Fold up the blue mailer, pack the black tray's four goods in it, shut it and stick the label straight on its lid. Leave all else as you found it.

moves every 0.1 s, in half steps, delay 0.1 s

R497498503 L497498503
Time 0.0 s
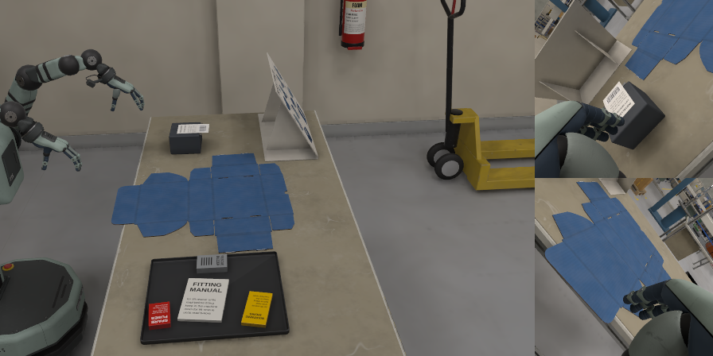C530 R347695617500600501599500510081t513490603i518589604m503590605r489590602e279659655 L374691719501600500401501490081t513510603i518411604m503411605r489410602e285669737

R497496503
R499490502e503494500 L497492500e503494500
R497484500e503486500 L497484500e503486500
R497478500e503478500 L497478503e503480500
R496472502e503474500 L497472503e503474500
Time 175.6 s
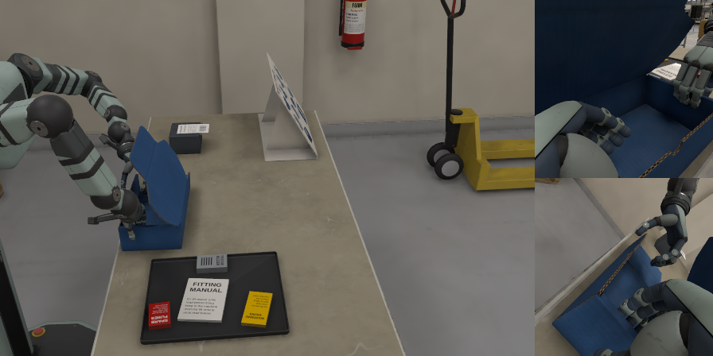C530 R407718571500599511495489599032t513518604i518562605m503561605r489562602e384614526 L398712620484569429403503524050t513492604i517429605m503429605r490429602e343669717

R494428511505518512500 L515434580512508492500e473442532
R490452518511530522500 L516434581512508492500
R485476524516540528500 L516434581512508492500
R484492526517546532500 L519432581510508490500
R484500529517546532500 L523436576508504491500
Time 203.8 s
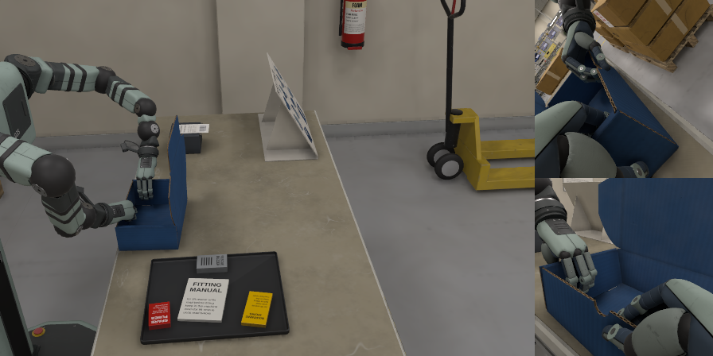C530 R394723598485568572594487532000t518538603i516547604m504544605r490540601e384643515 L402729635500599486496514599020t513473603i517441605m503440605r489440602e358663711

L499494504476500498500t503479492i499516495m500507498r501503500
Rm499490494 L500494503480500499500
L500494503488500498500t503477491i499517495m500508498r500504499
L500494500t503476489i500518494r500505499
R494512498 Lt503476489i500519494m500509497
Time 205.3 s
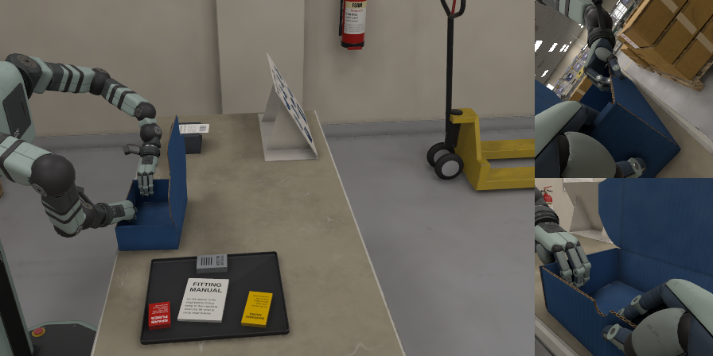C530 R394723598485568571594487532000t518538603i517547604m505545605r490540601e384643515 L402729636502595468496532595008t512469603i516449604m503448604r489446601e353665713

Lt506465478i500519492r501504499
hold
L498496493500500500500t502481491i499510496m500503499r500502500
L495498493504500501500t499500500i494498500m500499501r499498500
L494500492507502501500t498500500i494497501m500498501
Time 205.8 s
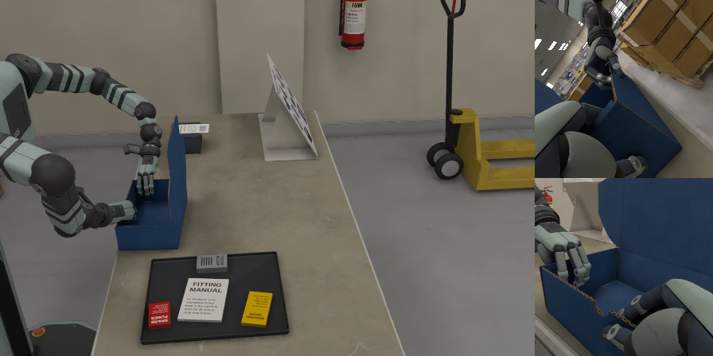C530 R394723598485568571594487532000t518538603i517547604m505545605r490540601e384643515 L402729636502595469495531595005t514469603i523452604m503450603r490449601e353665713

L496504492513502500500t499500499i497497500m500497500r500497500
L498508493517500501500t500499499
L497510495519500502500t500499499i499498500m500497500r500498500
L495510496517500501500t500500499i500497500r500497500
L497508497513500500500i500499500m500499500r500499500
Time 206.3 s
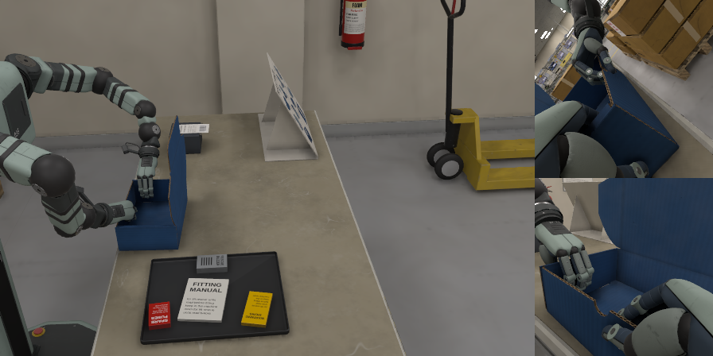C530 R394723598485568572594487532000t518538603i516547605m505545605r490540601e384643515 L402730635501598481495519598013t512473604i516448604m503446604r490445601e356663712

L498506499507500501500m500501500r500501500
L497504500504500501500r500501500
hold
Lt500499500
hold
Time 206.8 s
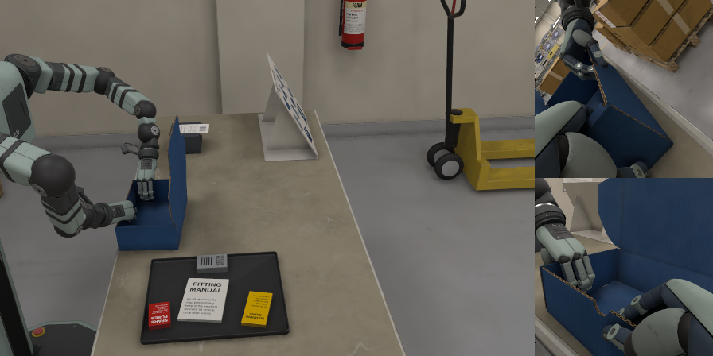C530 R394723598485568572594487532000t518538603i516547605m505545605r490540601e384643515 L402731635501599488495512599014t512473603i516447604m503446604r490445601e358663710

L498498499t500498500
Rt494531479m499489494 Lt500504502i502498501m500499501r500500501
L498500499i502501501m500502501r500503501
L498502499503500500500i501502501m500503501
Lt501502500i500504500m500504500r500505500
Li500505500m500505500r500505500
Lt500501500i500505500m500505500r500505500
Li500505500m500504500r500505500
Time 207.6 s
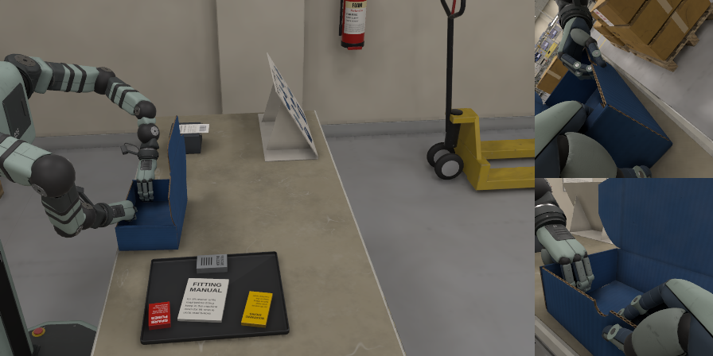C530 R394723598485568572594487532000t518538603i516547605m505545605r490540601e384643515 L402731635501599489495511599015t513478605i518450605m503450605r490449602e358663710

Li500505500m500505500r500505500
Li500506500m501500500r500501500
Lt501488497i500505497m501502498r500503499
Lt503474491i499513493m501506496r501505498
Lt505464482i498520488m500510494r501506497
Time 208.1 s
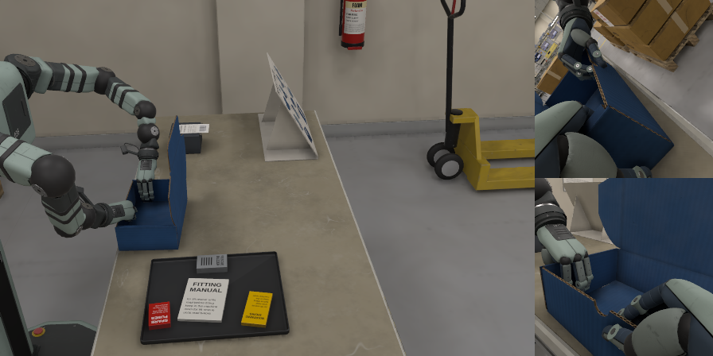C530 R394723598485568572594487532000t518538603i516547605m505545605r490540601e384644515 L402731635501599489495511599012t512478605i518455606m503453606r489453603e359663710

L499500502t504467482m500510495r501506497
L499504502t503475488i498515492m500507496
L499510502t502482493i499511495m501505498r500504498
L499514502t502486495i499508496m501504499
L499520502t501489496i499507497m500503499r500503499
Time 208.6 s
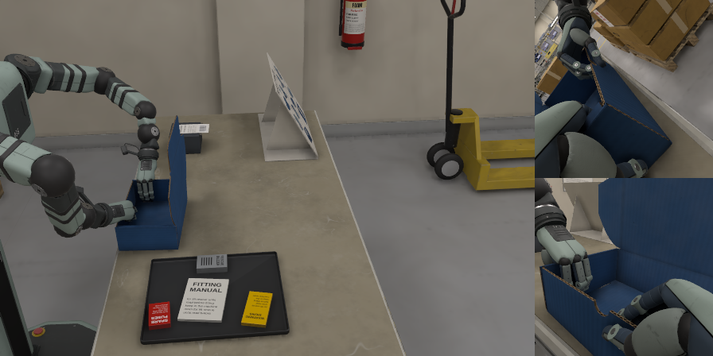C530 R394723598485568572594487532000t518538603i516547605m505545605r490540601e384643515 L402732635501599489495511599004t513472603i518456605m503455604r489454602e359663710

L497524500t501491497i499506498m500503499
L497526500t500493498i499505498r501502499
L497526503m500502499
L497528503i499503499m500501500r500501500
L497530503t501492498
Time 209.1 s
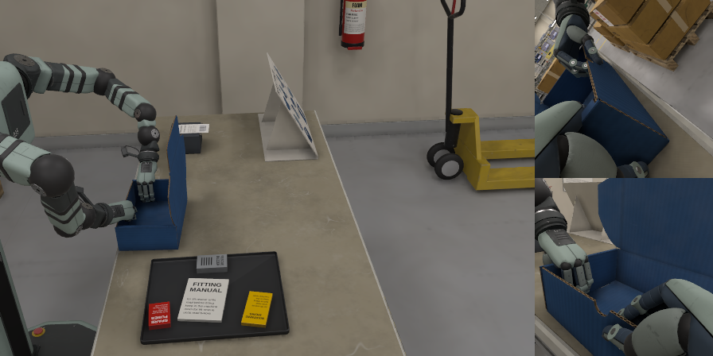C530 R394723598486568572594487532000t518538603i516547605m505545605r490540601e384644515 L402733635502599488496512599005t513474603i518456604m503455604r490455602e359664709

L496530505t501493498
L496532505
L496534505i500502499
Lt500493499
hold
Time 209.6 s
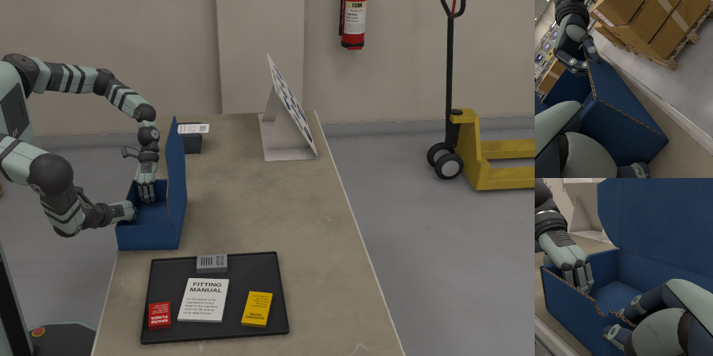C530 R394723598486568572594487532000t518538603i516548605m505545605r490540601e384644515 L402734634502599488496512599006t513475604i517457604m503456604r489455602e359664709

hold
R503502500500500500500t494530480i500477487m499488493r501498500
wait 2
Rt495531479m498490495r500499499
R503502500500500500500
R503502500
